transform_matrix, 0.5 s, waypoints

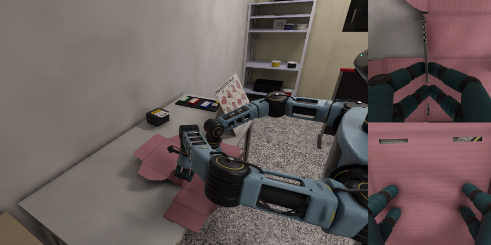R 535 -23 836, 0 -1 -100, -100 -6 0, 82, tips 18 -48 131, 19 50 131, -19 52 131, -19 -49 131. L 582 134 887, 11 1 -99, 5 -100 0, 0, tips 19 2 128, 19 -11 129, -19 -5 130, -19 4 131. Base. Camera 201 662 1501, 51 -72 -48, -83 -56 -5
right matrix: 0.065 -0.998 0.002 0.535 -0.998 -0.065 -0.005 -0.023 0.005 -0.001 -1.000 0.836; gripper: 0.082; thumb: 0.018 -0.048 0.131; index: 0.019 0.050 0.131; middle: -0.019 0.052 0.131; ring: -0.019 -0.049 0.131
left matrix: 0.993 0.053 0.110 0.582 0.053 -0.999 0.008 0.134 0.110 -0.002 -0.994 0.887; gripper: 0.000; thumb: 0.019 0.002 0.128; index: 0.019 -0.011 0.129; middle: -0.019 -0.005 0.130; ring: -0.019 0.004 0.131
base: 0.000 0.000 0.000

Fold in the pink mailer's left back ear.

right matrix: 0.058 -0.998 0.016 0.536 -0.998 -0.058 0.001 -0.025 0.000 -0.016 -1.000 0.825; gripper: 0.083; thumb: 0.018 -0.050 0.131; index: 0.019 0.049 0.132; middle: -0.019 0.050 0.131; ring: -0.019 -0.050 0.131
left matrix: 0.960 0.152 0.233 0.538 0.148 -0.988 0.035 0.123 0.236 0.001 -0.972 0.858; thumb: 0.019 -0.012 0.119; index: 0.019 0.015 0.114; middle: -0.019 0.025 0.110; ring: -0.019 -0.026 0.109
